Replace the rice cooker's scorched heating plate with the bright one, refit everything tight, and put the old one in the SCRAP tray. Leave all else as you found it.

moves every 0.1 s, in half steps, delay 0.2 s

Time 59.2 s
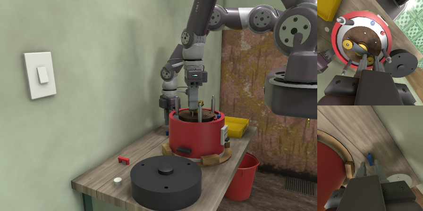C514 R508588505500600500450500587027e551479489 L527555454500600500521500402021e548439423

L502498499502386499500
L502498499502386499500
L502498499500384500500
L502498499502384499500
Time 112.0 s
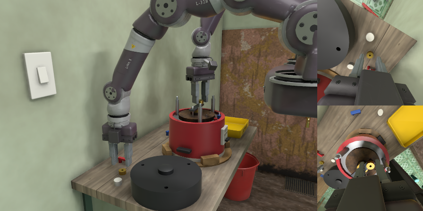C514 R535554470500600500596500529032e574439467 L468591423500600500403500525036e508478408

R504498501503564501500
R504498499501524502500
hold
R502498499500500500468
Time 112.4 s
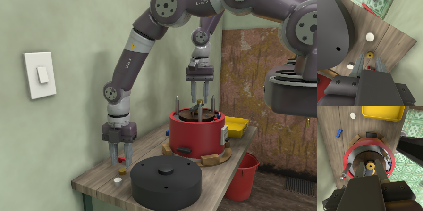C514 R535554470500600500596500472032e574439467 L468591423500600500403500525036e508478408

hold
hold
hold
R503498501500492500500
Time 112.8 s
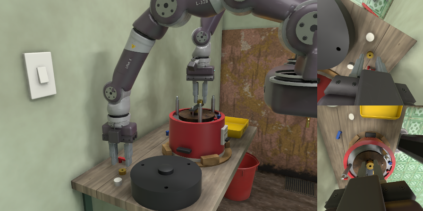C514 R535554470500600500596500472021e574439467 L468591423500600500403500525036e508478408

R503498501500454500500
R503498501500414500500
R503498501500394500500
R503498501498390501500
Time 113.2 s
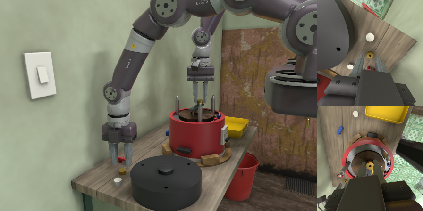C514 R535554470500600500600500503021e574439467 L468591423500600500403500525036e508478408

R503498501497388499500
R503498501500388500500
R502496499500390500500
R502496499500390500500
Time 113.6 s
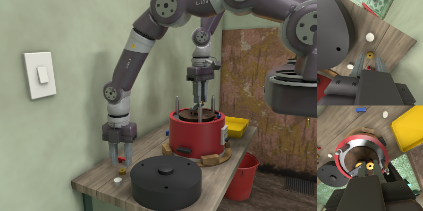C514 R535554470500600500567500575021e574439467 L468591423500600500403500525036e508478408

R502496499500388500500
R500496500500388500500
R502496499498388501500
R502496499498390501500
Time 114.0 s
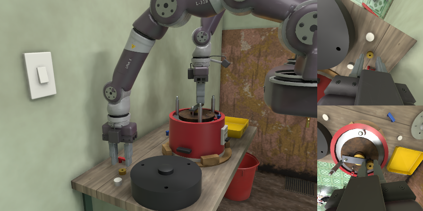C514 R535554470500600500492500600021e574439467 L468591423500600500403500525036e508478408

R502496499500390500500
R502496499500390500500
R502494499497388499500
R502494499499388498500
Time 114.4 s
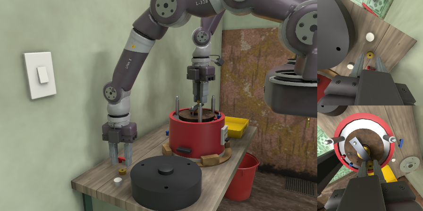C514 R535553470500600500429500571021e575439467 L468591423500600500403500525036e508478408

R502494499500390500500
R502494499498390501500
R502494499498388501500
R502498499500396500500
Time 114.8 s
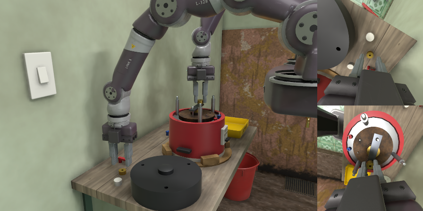C514 R535553470500600500401500487021e575439467 L468591423500600500403500525036e508478408

R503500501500434500500
R503500501500474500500
hold
R504498499
